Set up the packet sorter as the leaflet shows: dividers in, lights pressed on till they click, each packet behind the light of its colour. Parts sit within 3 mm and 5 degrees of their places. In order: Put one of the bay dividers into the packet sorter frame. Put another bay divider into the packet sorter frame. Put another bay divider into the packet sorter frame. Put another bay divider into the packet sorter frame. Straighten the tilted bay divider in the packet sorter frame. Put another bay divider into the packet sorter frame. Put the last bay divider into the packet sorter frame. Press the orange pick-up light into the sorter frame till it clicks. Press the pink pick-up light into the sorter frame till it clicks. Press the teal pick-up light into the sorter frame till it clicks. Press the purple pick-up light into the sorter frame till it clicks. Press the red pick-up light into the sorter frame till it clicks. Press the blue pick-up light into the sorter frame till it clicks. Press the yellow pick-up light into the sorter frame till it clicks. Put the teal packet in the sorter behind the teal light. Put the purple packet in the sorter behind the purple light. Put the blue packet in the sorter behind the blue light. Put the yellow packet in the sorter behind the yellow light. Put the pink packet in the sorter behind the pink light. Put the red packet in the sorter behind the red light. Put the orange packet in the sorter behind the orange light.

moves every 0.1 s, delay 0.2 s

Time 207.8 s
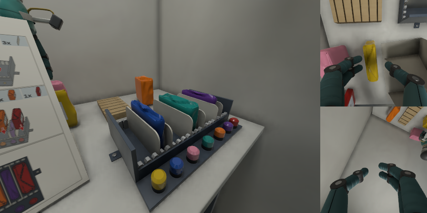C523 R521389338448551568442537428023t500479645i512519646m488520647e513402252 L421509317500600500557500418051t500535645i512466647m488467647e378450257 E495524

L500501500
hold
L500500500500500500500
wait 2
L496508501500497500500
L493517501500495500500
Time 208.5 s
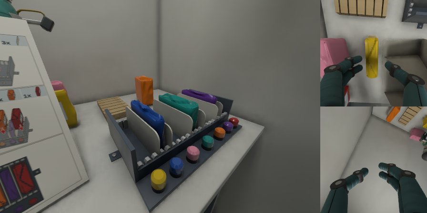C523 R521389338448551568442537428023t500479645i512519646m488520647e513402252 L418510316500600500562500422051t500535645i512466647m488467647e376450254 E495524

L494522500500496501500
L498522500
L500519500
L500514500
L500508500
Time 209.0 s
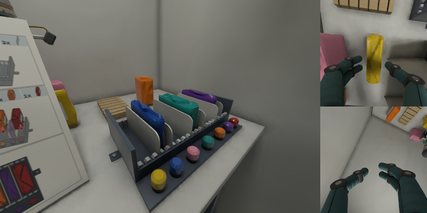C523 R521389338448551568442537428023t500479645i512519646m488520647e513402252 L416518316499600500566500425051t500535645i512466647m488467647e375453254 E495524

hold
hold
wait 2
Lt500492501i500509500m500508500
L500500500t500488500i500512500m500511500
Lt500498500i500501500m500501500
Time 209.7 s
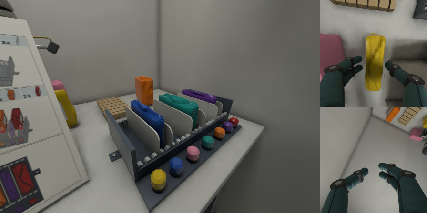C523 R521389338448551568442537428023t500479645i512519646m488520647e513402252 L416522316499600500566500425050t500534645i512466647m488467647e375455254 E495524

L500501500t500493498i500506498m500506499
Lt500484494i500513496m500513496
Lt500474490i500520493m500521493
Lt500475490i500519494
Lt500475490i500520494m500520494
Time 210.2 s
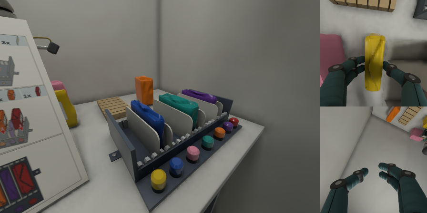C523 R521389338448551568442537428023t500479645i512519646m488520647e513402252 L416522316499600500566500425033t500526645i512475646m488475646e375455254 E495524

hold
L500497500
L501484501
L504471504500499499500
L516467518500496499500e515487517
L529471532500493500500
L539475537500489501500
L543477532500482500500
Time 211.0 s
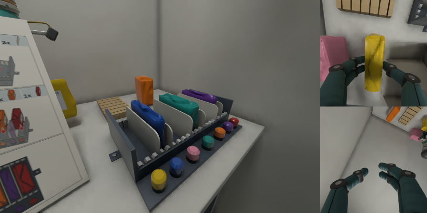C523 R521389338448551568442537428023t500479645i512519646m488520647e513402252 L419513320500600500568500427033t500525644i512475646m488475646e378451257 E495524

L547475517500471500500
L549473500500462500500
L547473487500457501500
L543474479500454501500
L541475475500454500500e515478502
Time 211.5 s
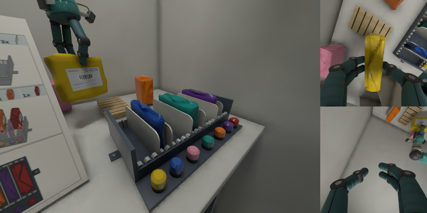C523 R521389338448551568442537428023t500479645i512519646m488520647e513402252 L442499332500600500592500462033t500525644i512475646m488476646e396446274 E495524

L542477472500455500500
L543483467500459500500
L543494462500465500500
L538506459500477500500
L533517459499488500500
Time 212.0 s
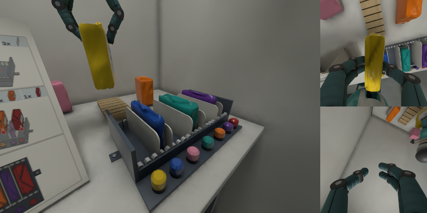C523 R521389338448551568442537428023t500479645i512519646m488520647e513403252 L466487318500600500591500541033t500525644i512475646m488476646e405436276 E495524

L522523470499495499500
L512523484500498499500e504505504
L504515494
L501505498
L500500500
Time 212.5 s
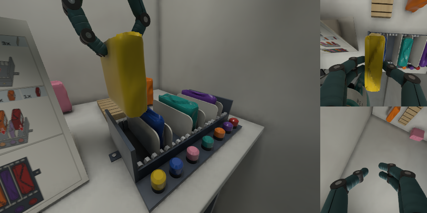C523 R521389338448551568442537428023t500479645i512519646m488520647e513402252 L481496301500600500579500561033t500525644i512475646m488476646e410436278 E495524

hold
hold
hold
hold
L500505501499500501500
L499511502
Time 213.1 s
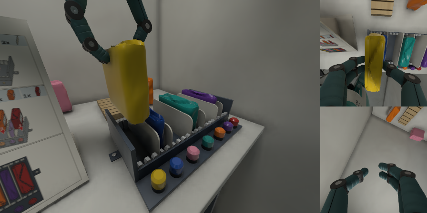C523 R521389338448551568442537428023t500479645i512519646m488520647e513402252 L481497300500600500579500561033t500525644i512475646m488476646e410436278 E495524

L499518502
L500521501
L500524500
L500524500
L500522500
